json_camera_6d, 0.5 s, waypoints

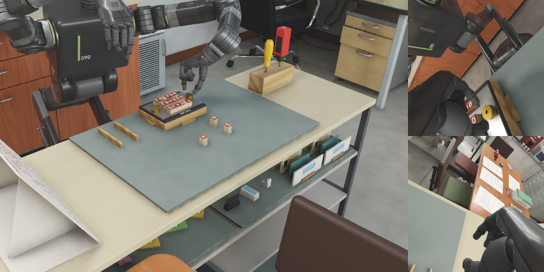R -215 -228 1257, -5 85 52, 54 46 -70, 21, tips 15 22 124, 15 72 126, 6 43 74, -10 40 66, -22 39 60. L -49 -163 1623, -25 93 27, 77 36 -53, 16, tips 16 -24 124, 15 -69 125, 7 -42 70, -10 -42 60, -22 -40 55. Base. Camera 793, 4 -85 -52
{"right": {"position": [-0.215, -0.228, 1.257], "rotation": [0.838, -0.251, 0.485, 0.544, 0.461, -0.701], "gripper": 0.021, "thumb": [0.015, 0.022, 0.124], "index": [0.015, 0.072, 0.126], "middle": [0.006, 0.043, 0.074], "ring": [-0.010, 0.040, 0.066], "little": [-0.022, 0.039, 0.060]}, "left": {"position": [-0.049, -0.163, 1.623], "rotation": [0.591, -0.069, 0.803, 0.765, 0.362, -0.532], "gripper": 0.016, "thumb": [0.016, -0.024, 0.124], "index": [0.015, -0.069, 0.125], "middle": [0.007, -0.042, 0.070], "ring": [-0.010, -0.042, 0.060], "little": [-0.022, -0.040, 0.055]}, "base": [0.000, 0.000, 0.000]}

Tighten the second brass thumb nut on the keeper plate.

{"right": {"position": [-0.215, -0.227, 1.258], "rotation": [0.837, -0.256, 0.484, 0.546, 0.456, -0.703], "gripper": 0.022, "thumb": [0.015, 0.021, 0.124], "index": [0.015, 0.072, 0.126], "middle": [0.007, 0.043, 0.073], "ring": [-0.010, 0.040, 0.066], "little": [-0.021, 0.039, 0.060]}, "left": {"position": [-0.049, -0.163, 1.624], "rotation": [-0.385, -0.177, 0.906, 0.918, -0.171, 0.357], "gripper": 0.017, "thumb": [0.016, -0.024, 0.124], "index": [0.015, -0.069, 0.125], "middle": [0.007, -0.042, 0.073], "ring": [-0.009, -0.039, 0.066], "little": [-0.021, -0.039, 0.059]}, "base": [0.000, 0.000, 0.000]}
